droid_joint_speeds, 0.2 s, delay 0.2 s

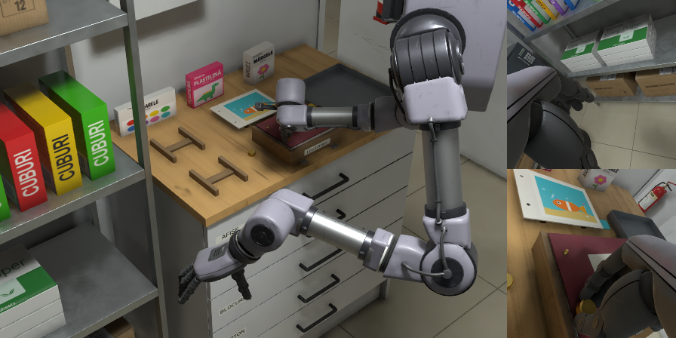R joints -7 0 90 -37 -81 89, 357 -373 72, -1 0 -100, 10 -99 0, 15, tips 16 31 124, 22 60 126, 5 61 125, -11 40 61, -27 38 55. L joints -20 23 123 14 -65 14, 381 347 179, 0 0 -100, -100 0 0, 96, tips 15 12 123, 26 -105 124, 5 -106 125, -16 -106 122, -40 -102 103. Torso joints 781. Base. Camera 112 1356 1239, 15 -79 -59, -98 -19 0

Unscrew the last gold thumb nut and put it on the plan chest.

[-0.40, 0.52, 0.41, 1.29, 0.95, -2.01, 1.00, 0.000, 0.000, 0.000, 0.000, 0.000, 0.000, 0.000, 0.000, 0.000, 0.000, 0.005, -0.008, 0.000, 0.005, -0.007, 0.00, 0.00, 0.00, 0.00, 0.00, 0.00, 0.00, 0.000, 0.000, 0.000, 0.000, 0.000, 0.000, 0.000, 0.000, 0.000, 0.000, 0.000, 0.000, 0.000, 0.000, 0.000, 0.000, 0.000, 0.000, 0.00]
